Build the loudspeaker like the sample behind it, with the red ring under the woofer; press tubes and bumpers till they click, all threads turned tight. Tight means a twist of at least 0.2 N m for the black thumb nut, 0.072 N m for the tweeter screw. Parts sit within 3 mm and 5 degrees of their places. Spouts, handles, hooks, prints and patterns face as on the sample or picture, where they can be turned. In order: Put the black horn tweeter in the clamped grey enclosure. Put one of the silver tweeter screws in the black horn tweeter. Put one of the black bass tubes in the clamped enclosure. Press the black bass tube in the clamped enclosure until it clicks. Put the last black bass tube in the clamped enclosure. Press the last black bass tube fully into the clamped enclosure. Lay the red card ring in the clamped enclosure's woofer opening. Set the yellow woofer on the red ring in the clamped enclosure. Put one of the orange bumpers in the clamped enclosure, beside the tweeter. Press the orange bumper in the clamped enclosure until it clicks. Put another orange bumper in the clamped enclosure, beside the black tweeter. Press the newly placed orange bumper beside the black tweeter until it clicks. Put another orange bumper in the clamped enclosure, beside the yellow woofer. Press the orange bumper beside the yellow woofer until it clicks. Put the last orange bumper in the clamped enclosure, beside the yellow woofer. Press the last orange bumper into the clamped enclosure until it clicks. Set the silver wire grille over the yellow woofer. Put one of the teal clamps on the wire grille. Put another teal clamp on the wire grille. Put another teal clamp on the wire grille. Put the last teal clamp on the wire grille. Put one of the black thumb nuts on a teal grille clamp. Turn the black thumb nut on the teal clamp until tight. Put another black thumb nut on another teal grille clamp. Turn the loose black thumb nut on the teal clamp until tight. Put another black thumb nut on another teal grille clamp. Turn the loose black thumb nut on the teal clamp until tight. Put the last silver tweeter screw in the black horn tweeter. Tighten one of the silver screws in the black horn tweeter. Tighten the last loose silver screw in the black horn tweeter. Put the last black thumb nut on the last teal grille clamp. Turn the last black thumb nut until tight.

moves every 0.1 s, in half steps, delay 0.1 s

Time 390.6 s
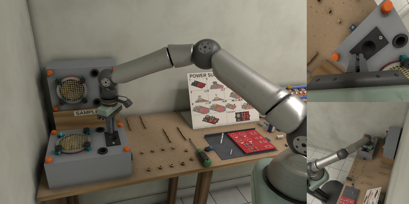C527 R462635449500600500454500411007e547547438

R500500500501606501500
R500500500500606500500
R500500500499606499500
R500500500500606500500
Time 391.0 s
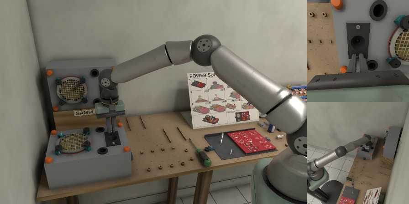C527 R462635449500600499401500483007e545542433

R501500501501606499500
R501500501501606499500
R501500501500606500500e493490484
R500500500500606500500
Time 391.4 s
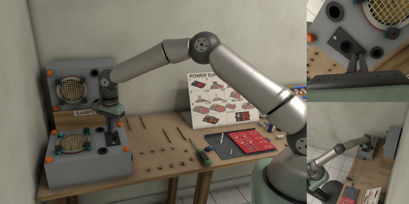C527 R462635449499600500421500561007e542539428

R500500500500606500500
R500500500500606500500
R501500501499606499500
R501500501499606499500
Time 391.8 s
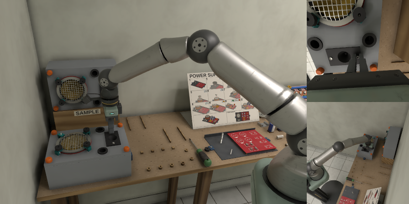C527 R462635449499600500480500598007e540537424

R501500501501608499500
R500500500501606499500
R500500500500606500500
R500500500500606500500
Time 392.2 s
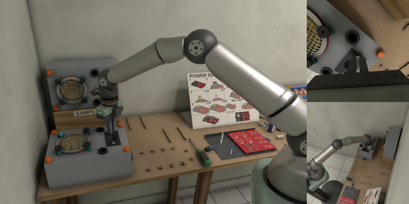C527 R462635449500600500567500574007e537536417

R501500501500606500500
R500500500500606500500
R500500500501606499500
R500500500501606499500
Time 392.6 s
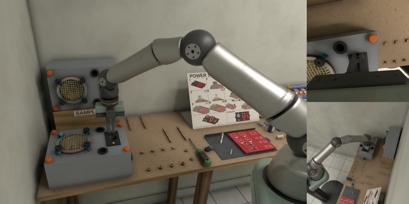C527 R462635449500600500599500511007e534536412

R500500500500606500500e491502481
R500500500500606500500
R500500500500606500500
R500500500500606500500
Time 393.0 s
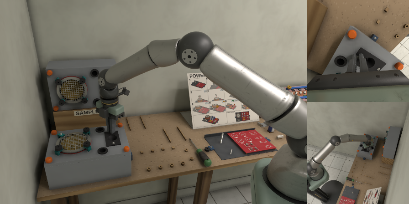C527 R462635449500600500576500435007e532536407

R500500500500606500500
R500500500501606499500
R500500500501606499500
R500500500500606500500
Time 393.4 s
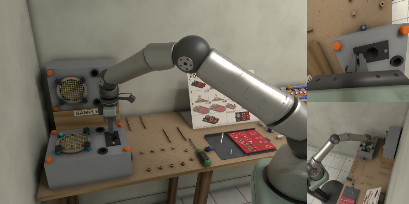C527 R462635449500600500493500400007e528538400

R500500500500598500510
R500500500501560499509
R500500500501520499500
hold
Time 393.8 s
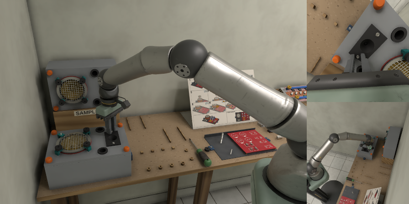C527 R462635449500600500448500414016e526540397

R501500501
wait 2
R500500500500454500500
R500500500500408500500
R500500500499396501500
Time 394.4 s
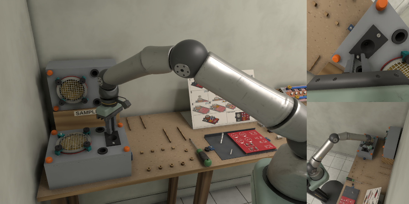C527 R462635449501600500462500408016e527539398

R500500500499394501500
R500500500500394500500
R500500500500394500500
R500500500500394500500
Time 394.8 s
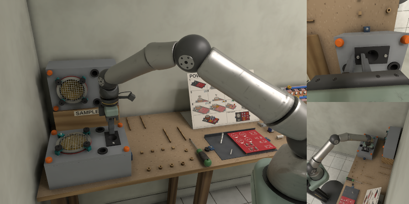C527 R462635449500600500541500409016e529537403

R500500500500394500500
R500500500500394500500
R500500500500394500500e516496532
R500500500500392500500
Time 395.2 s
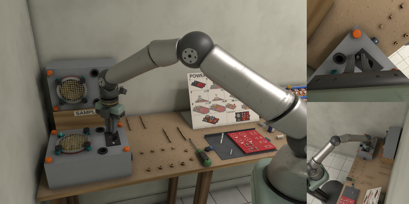C527 R462635449500600500595500468016e532536408

R500500500500394500500
R500500500499394499500
R500500500499394499500
R500500500500394500500
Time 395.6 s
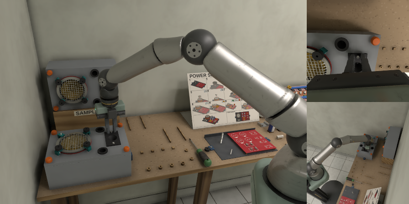C527 R462635449500600500588500548016e536536415

R500500500500394500500
R500500500500394500500
R500500500500394500500
R500500500500394500500
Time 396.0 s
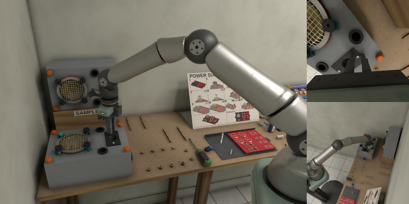C527 R462635449500600500514500599016e539537421

R500500500500394500500
R500500500500394500500
R500500500500394500500
R500502500500394500500
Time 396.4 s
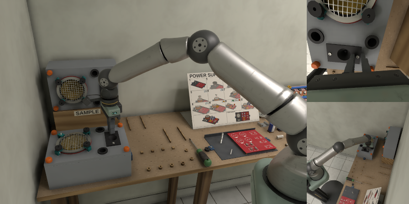C527 R462635449500600500437500578016e542538427

R500500500500394500500e513514529
R500500500500394500500
R501500501500394500500
R500500500500394500500
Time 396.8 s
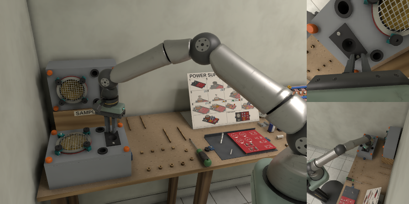C527 R462635449500600500400500506016e544541432

R499500499500394500500
R500502500500394500500
R500500500500394500500
R500500500500394500500
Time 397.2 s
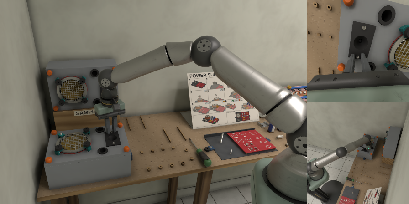C527 R462635449500600500428500431016e546545437

R500500500500400500500
R500500500500438500500
hold
hold
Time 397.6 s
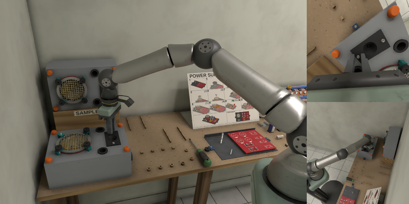C527 R462635449500600500478500403016e547547439

hold
R500500500500500500484
hold
hold
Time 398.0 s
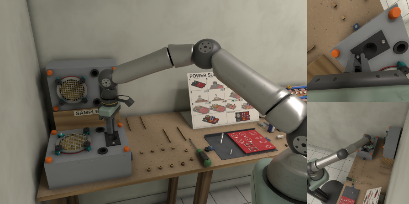C527 R462635449500600500478500402008e547547439

hold
R500500500500508500500e501504504
R500500500500546500500
R500500500500586500500
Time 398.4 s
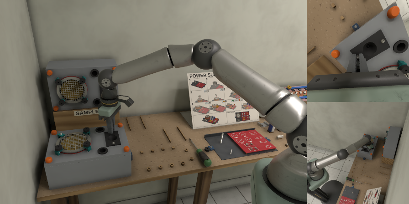C527 R462635449500600500463500407008e547546439

R500500500500604500500
R500500500500606500500
R500500500500606500500
R500500500500608500500
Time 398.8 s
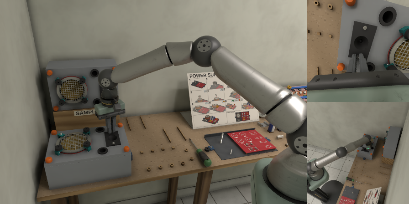C527 R462635449500600500407500463008e545543434

R500500500500608500500
R500500500501606499500
R500500500501606499500e491492481
R500500500500606500500
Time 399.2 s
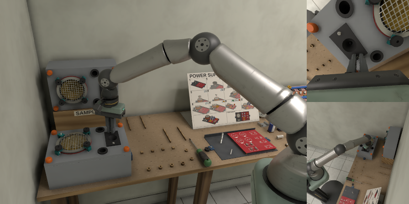C527 R462635449500600500410500544008e543540429

R500500500500606500500
R500500500500606500500
R500500500500606500500
R500500500500608500500
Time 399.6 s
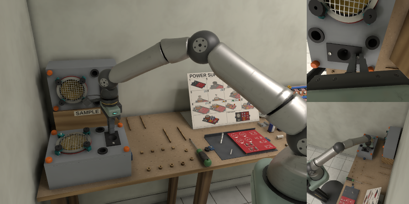C527 R462635449500600500471500596008e540538424

R500500500500608500500
R500500500500606500500
R500500500500606500500
R500500500500606500500
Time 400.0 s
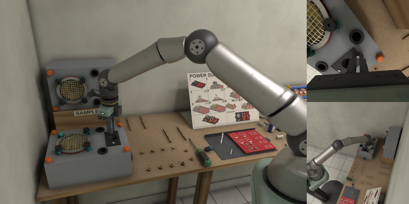C527 R462635449500600500551500586008e537536418

R500500500500606500500
R500500500500606500500
R500500500500606500500
R500500500500606500500
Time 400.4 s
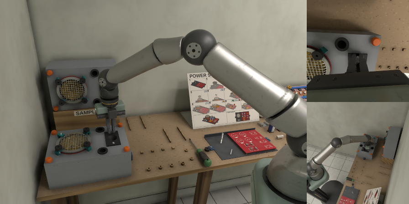C527 R462635449500600500598500521008e534536412

R500500500500606500500
R500500500500608500500e489502480
R500502500500608500500
R500502500500606500500
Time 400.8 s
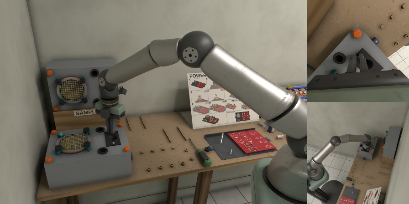C527 R462635449499600500581500442008e532536407

R500502500501606499500
R500502500500606500500
R500502500500606500500
R500502500500606500500
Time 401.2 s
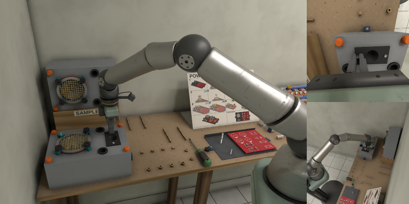C527 R462635449500600500512500401008e529538401

R500502500500606500500
R500502500500598500510
R500502500500560500508
R500500500501520499500
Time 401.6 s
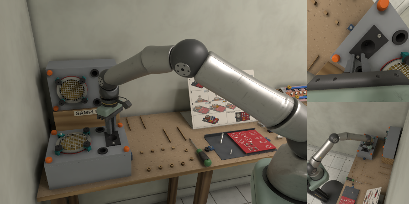C527 R462635449499600500448500414015e526540397

hold
R501500501500500500500
hold
hold
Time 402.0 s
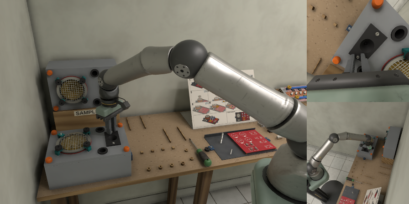C527 R462635449500600500447500415016e526540397

hold
R500500500500454500500
R500500500500408500500
R500500500500394500500
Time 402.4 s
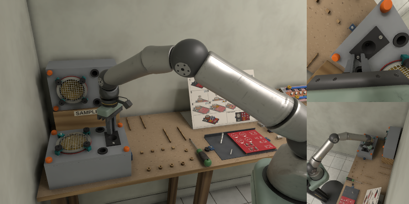C527 R463635449500600500479500402016e527539399

R499500499500394500500
R500500500500394500500
R500500500500394500500
R500500500500392500500
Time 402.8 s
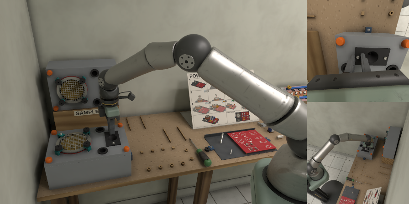C527 R462635449500600500557500418016e530537404

R500500500500392500500
R500500500499394499500e516496532
R500500500499394499500
R500500500500394500500
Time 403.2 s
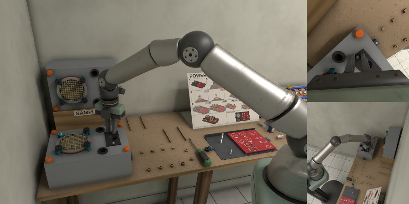C527 R462635449500600500599500487016e533536411

R500500500500394500500
R500500500500394500500
R500500500500394500500
R500500500500394500500
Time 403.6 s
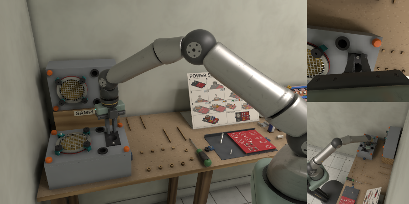C527 R462635449500600500577500564016e536536416

R500500500500394500500
R500500500500394500500
R500500500500394500500
R500500500500394500500
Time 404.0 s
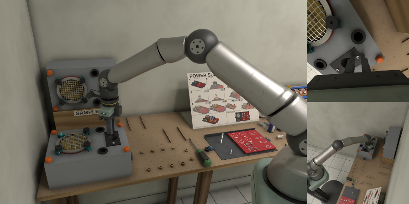C527 R462635449500600500505500600016e539537421

R500500500500394500500
R500500500500394500500e513512529
R500502500500394500500
R501502501500394500500
